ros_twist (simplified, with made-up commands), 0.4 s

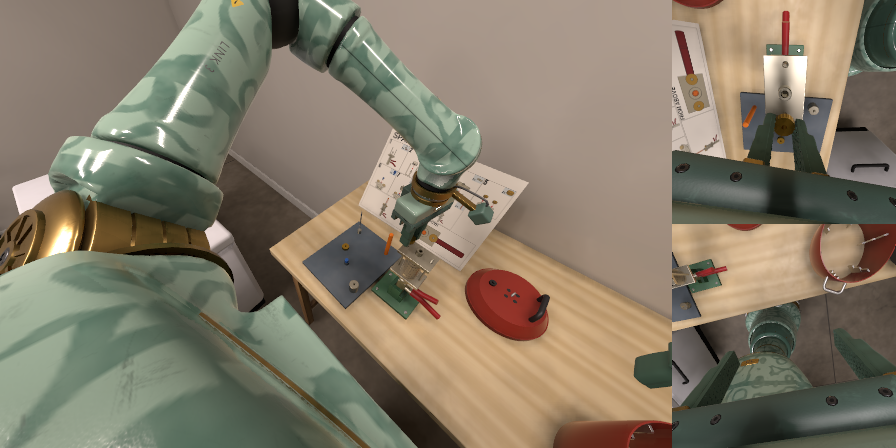R 306 -150 429, 0 0 -100, 0 -100 0, 110. L 440 155 247, 1 2 -100, -98 20 0, 21. Base. Camera 118 56 622, 47 47 -75, 71 -70 0

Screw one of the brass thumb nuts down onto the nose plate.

right_twist: {linear: {x: 0.000, y: 0.000, z: 0.000}, angular: {x: 0.00, y: 0.00, z: 0.00}}
right_gripper: {position: 0.110}
left_twist: {linear: {x: 0.001, y: 0.001, z: -0.007}, angular: {x: 0.00, y: 0.00, z: -0.02}}
left_gripper: {position: 0.013}
cmd_vel: {linear: {x: 0.000, y: 0.000}, angular: {z: 0.000}}
